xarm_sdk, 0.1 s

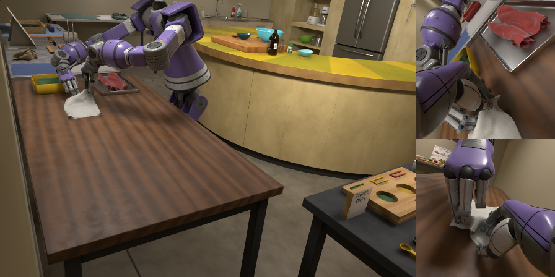R 499 59 901, -24 38 -89, 23 92 32, 26, tips 16 27 124, 23 68 125, 6 68 125, -10 40 66. L 448 71 934, 21 0 -98, 0 100 0, 0, tips 14 -38 125, 25 -51 126, 7 -53 126, -10 -43 56. Base. Camera 786 1631 1409, -50 -76 -41, -85 52 8
right.set_servo_cartesian([499.3, 59.3, 901.1, 160.1, -18.0, 172.1])
right.set_gripper_position(226)
right.move_thumb(16.0, 27.1, 124.3)
right.move_index(23.3, 67.7, 125.4)
right.move_middle(6.4, 67.6, 124.9)
right.move_ring(-9.8, 40.2, 65.7)
left.set_servo_cartesian([447.7, 71.5, 934.1, -180.0, 11.9, 179.7])
left.set_gripper_position(0)
left.move_thumb(14.5, -38.3, 125.4)
left.move_index(25.3, -50.8, 125.7)
left.move_middle(6.7, -53.0, 126.0)
left.move_ring(-10.0, -43.2, 55.7)
base.move(0.0, 0.0, 0.0)

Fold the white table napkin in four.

right.set_servo_cartesian([499.5, 59.0, 899.5, 160.0, -18.0, 172.2])
right.set_gripper_position(249)
right.move_thumb(12.7, 25.1, 124.5)
right.move_ring(-9.8, 40.2, 65.6)
left.set_servo_cartesian([448.5, 68.4, 941.1, -179.9, 11.9, 179.7])
left.move_thumb(16.6, -55.2, 119.9)
left.move_index(22.6, -43.7, 123.0)
left.move_middle(5.5, -46.5, 122.3)
left.move_ring(-10.0, -43.3, 55.7)
